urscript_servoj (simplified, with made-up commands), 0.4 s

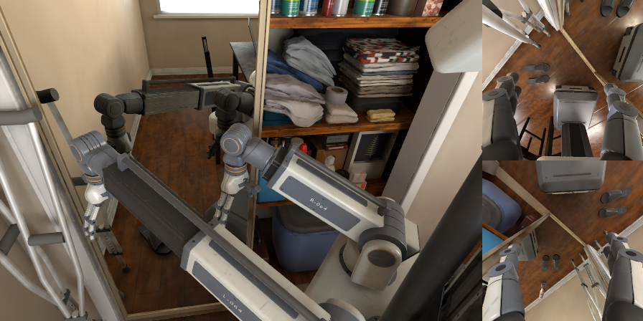R joints -14 113 4 0 -113 -76, 429 -73 248, 0 0 -100, 0 100 0, 126, tips 0 -75 146, 12 74 147, -12 74 147. L joints 0 104 233 0 -104 90, 683 170 247, 0 0 -100, 0 -100 0, 126, tips 0 75 145, 12 -74 147, -12 -74 147. Torso joints 378. Camera 56 428 882, 47 -66 -59, -80 -59 2
right: servoj([-0.2507, 1.9678, 0.004, 0.0000, -1.9687, -1.3199])
right: rq_move(0)
right: set_thumb([0.000, -0.075, 0.146])
right: set_index([0.012, 0.074, 0.147])
right: set_middle([-0.012, 0.074, 0.147])
left: servoj([0.0000, 1.8220, 0.233, 0.0001, -1.8229, 1.5708])
left: rq_move(0)
left: set_thumb([0.000, 0.075, 0.145])
left: set_index([0.012, -0.074, 0.147])
left: set_middle([-0.012, -0.074, 0.147])
set_torso([0.378])

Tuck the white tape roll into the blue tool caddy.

right: servoj([-0.2506, 1.9784, 0.006, 0.0000, -1.9794, -1.3201])
left: servoj([0.0001, 1.8298, 0.234, 0.0001, -1.8307, 1.5707])
set_torso([0.334])
